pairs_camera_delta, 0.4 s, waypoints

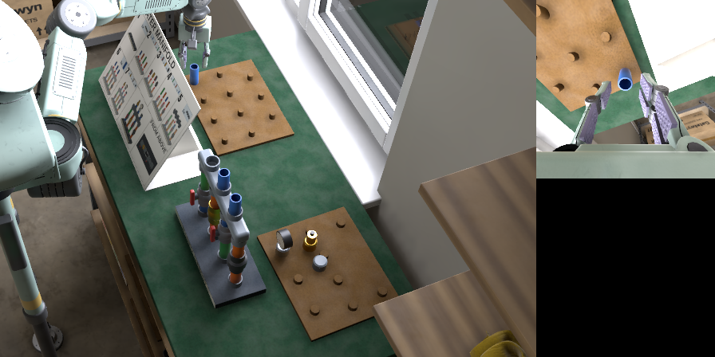R -208 -332 2244, -9 61 79, -100 -9 -4, 46. Base. Camera 2431, 8 -61 -79

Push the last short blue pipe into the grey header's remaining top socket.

position x=-3 y=+21 z=+27 rotation rx=+0.0 ry=+0.4 rz=+0.1 | base forward=+0 left=+0 turn_left=+0.0
